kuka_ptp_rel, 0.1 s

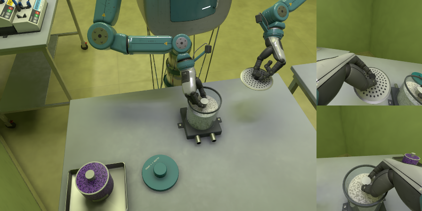R joints 35 32 -73 110 -9 -76 130, 461 -86 140, 39 46 -80, 77 -64 0, 8, tips 16 30 124, 16 61 125, 6 45 62. L joints 50 54 -80 121 5 -46 126, 461 119 215, 23 -67 -71, -95 -32 -1, 5, tips 16 -32 124, 16 -59 126, 7 -45 63. Torso joints 432. Base. Camera 915 -379 810, -58 16 -80, 29 96 -3

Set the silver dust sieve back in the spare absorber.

R: GRIP(9.3)
R: SET_thumb({thumb_x -0.2, thumb_y -1.3, thumb_z 0.1})
L: GRIP(0.0)
